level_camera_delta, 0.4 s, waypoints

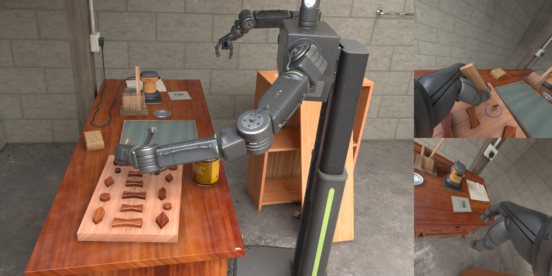R 102 491 1894, 0 100 0, -86 0 51, 50, tips 13 8 105, 20 70 105, 6 71 106, -9 34 55, -18 33 50. L -215 605 1123, 9 46 88, 99 0 -10, 0, tips 12 -30 104, 20 -41 105, 5 -44 105, -9 -36 47, -18 -35 43. Base. Camera 720, 2 44 90, 100 -4 0

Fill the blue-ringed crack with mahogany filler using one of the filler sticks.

R500500499500500500501t500500500i500500500m500500500r500500500l500500500 L499508474500500500500t505483494i499505498m500507497r500501500l500500500 B500500500
